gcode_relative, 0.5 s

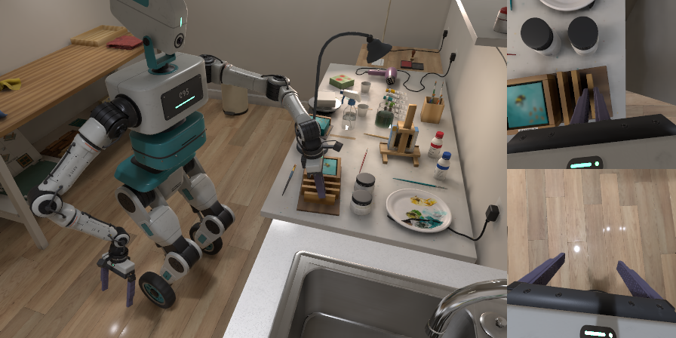R 48 -427 430, 0 -34 -94, -100 0 0, 128. L 636 111 806, 23 8 -97, 34 -94 0, 12. Base. Camera 963 -838 1651, -43 67 -60, 85 53 -2

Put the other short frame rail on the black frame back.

T2 G91 G1 X-1.7 Y2.1 Z39.9 A0.0 B0.0 C0.0 S0.0
